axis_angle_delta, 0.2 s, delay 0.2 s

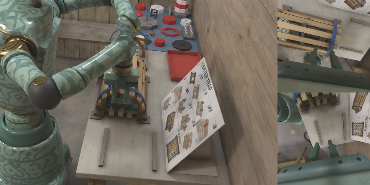R 476 -297 231, 0 -1 -100, 100 0 0, 29. L 480 -83 219, -1 1 -100, 0 -100 -1, 40. Base. Camera 506 -1212 956, 3 80 -60, 100 3 9

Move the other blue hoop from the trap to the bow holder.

right position: 0.0 0.0 0.0; gripper: 3.0
left position: 0.1 -3.4 -2.8; rotation: -0.66 -0.75 0.02 1.0
